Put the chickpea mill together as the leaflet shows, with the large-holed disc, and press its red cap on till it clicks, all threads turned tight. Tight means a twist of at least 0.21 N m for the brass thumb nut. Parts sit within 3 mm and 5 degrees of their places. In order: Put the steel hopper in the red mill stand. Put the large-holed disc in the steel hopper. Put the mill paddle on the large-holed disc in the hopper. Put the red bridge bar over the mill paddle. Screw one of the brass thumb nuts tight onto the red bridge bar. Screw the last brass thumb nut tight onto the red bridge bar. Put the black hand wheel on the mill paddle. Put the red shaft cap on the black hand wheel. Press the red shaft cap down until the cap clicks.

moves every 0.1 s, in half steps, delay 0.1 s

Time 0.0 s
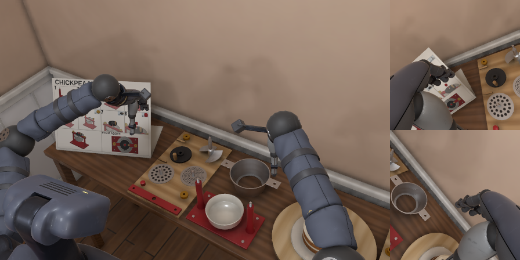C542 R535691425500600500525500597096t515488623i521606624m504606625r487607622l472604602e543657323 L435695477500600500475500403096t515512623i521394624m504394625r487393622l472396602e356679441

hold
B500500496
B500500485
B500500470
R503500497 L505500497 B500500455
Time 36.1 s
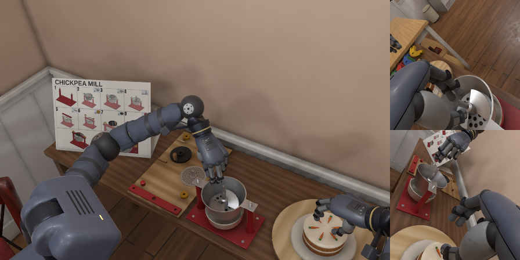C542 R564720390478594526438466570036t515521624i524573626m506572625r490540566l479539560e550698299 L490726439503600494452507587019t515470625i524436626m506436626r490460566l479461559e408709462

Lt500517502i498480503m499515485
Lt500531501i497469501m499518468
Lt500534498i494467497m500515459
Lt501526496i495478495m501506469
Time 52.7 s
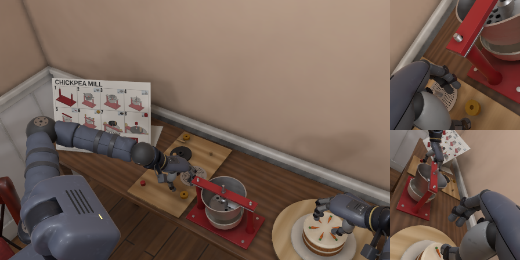C542 R564720390478594526438466570036t515521624i524573626m506572625r490540566l479539560e550697299 L463761460500600500413500450048t515485624i524422625m506422625r490459566l478461560e366690462

L500512500
hold
hold
L500512500t500495500i500505500m500505500
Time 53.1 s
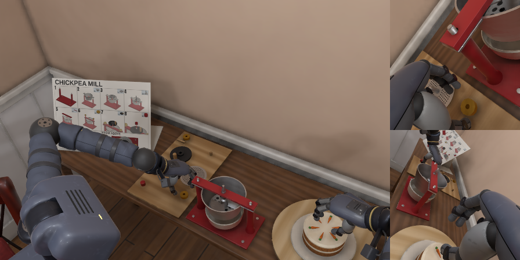C542 R564720390478594526438466570036t515521624i524573626m506572625r490540566l479539560e550697299 L464762460500600500414500448048t515485624i524422625m506422625r490459566l478461560e366690462

L500524500
L500530500t500495500i500505500m500505500
L500530500t500496500i500505500m500505500
L500524498t500496500i500505500m500505500
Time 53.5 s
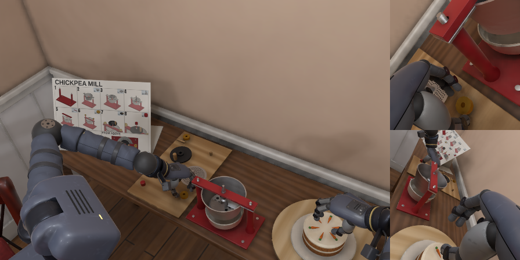C542 R564720390478594526438466570036t515521624i524573626m506572625r490540566l479539560e550697299 L464768460500600500414500448037t515479624i524428626m506428625r490459566l478461560e367693462

L500516498t500496500i500505500m500505500
L500510500t500496500i500506500m500505500
Lt500496500i500505500m500505500
L500502500t499496500i500506500m500505500
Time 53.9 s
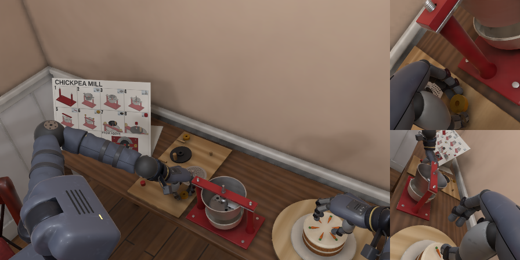C542 R564720390478594526438466570036t515521624i524573626m506572625r490540566l479539560e550697299 L464771460500600500414500448026t516475625i524435626m506434625r490459566l478461560e368694463

Lt499500500i500506500m500505500
Lt500496499i500503499m500502499r500500499
Lt501487497i499504498m500504498r500500497l501500498
Lt503478494i499506497m500507496l501500497
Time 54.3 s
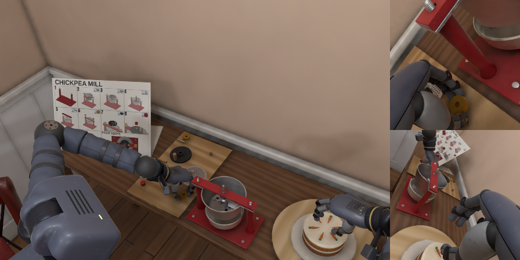C542 R564720390478594526438466570036t515521624i524573626m506572625r490540566l479539560e550697299 L464771460500600500414500448023t515475624i524437625m506436625r490459565l479461560e368694463

Lt502478494i498508497m500508496r500500497
Li498510497m500510496r500500497l501500497
Lr500500497
L500496500r500500497l500500498
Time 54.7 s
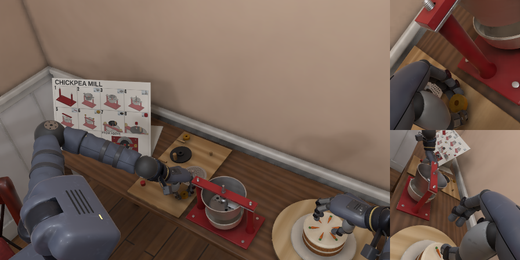C542 R564720390478594526438466570036t515521624i524573626m506572625r490540566l479539560e550697299 L464771460500600500414500448022t515473624i523437625m507436625r490459561l479461556e368694463

L500482500m499510496r500500497l500500498
L500462500
L500432500t502480494i499510497r500499497l500499498e489466493
L500406500
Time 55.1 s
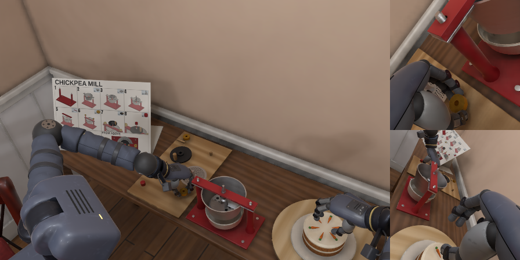C542 R564720390478594526438466570036t515521624i524573626m506572625r490540566l479539560e550697299 L464763460500600500414500448022t515473624i524437625m506436625r491459558l479460553e366691462

L500388500
L500380498500500502500r499499499l500499498
L503388497500498502500e494456490
L508404494500494500500e506456491
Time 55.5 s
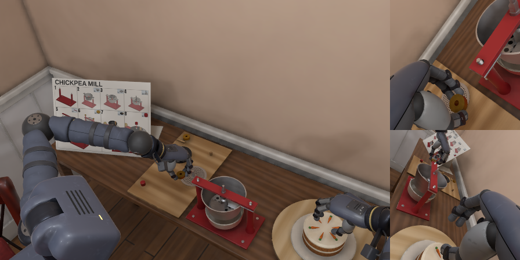C542 R564720390478594526438466570036t515521624i524573626m506572625r490540566l479539560e550697299 L464738460500600500415500448021t515473624i524437625m506436625r490458557l478459551e363682459

L527424482500486500500r500499499l500499499
L549442467500476500500
L575458449500466502500
L593470435500456500500e642432484
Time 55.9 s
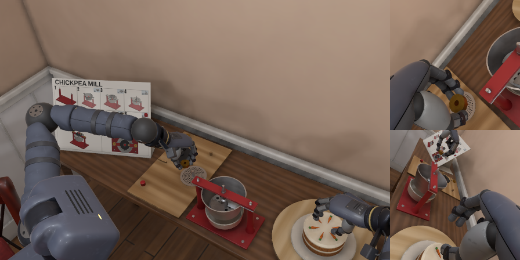C542 R564720390478594526438466570036t515521624i524573626m506572625r490540566l479539560e550697299 L474725453500600500425500434021t515473624i524437625m506436625r490457556l478458550e377671459

L603484427500450500500e661436466
L603494427502448500500e667450449
L603502427500446500500e664468436
L601508426500448498500e657486424
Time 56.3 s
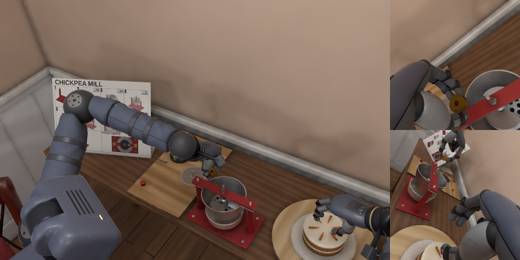C542 R564720390478594526438466570036t515521624i524573626m506572625r490540566l479539560e550697299 L496723438499600500455499410021t515473624i524437625m506436625r490457556l478458550e413660450

L596514429500456498500e640502419
L588516435500464500500e619514420
L568518451500476500500
L544516466500486498500
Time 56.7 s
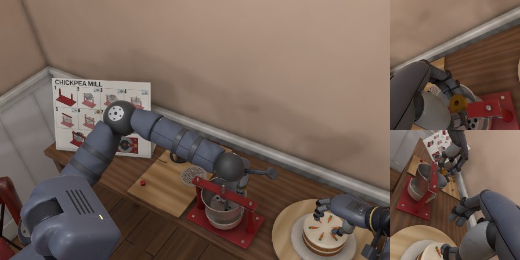C542 R564720389478594526438466570036t515521624i524573626m506572625r490540566l479539560e550697299 L515726425499600500481500402021t515473624i524437625m506436625r490457556l478458550e439662434

L520508484500494498500
hold
hold
hold
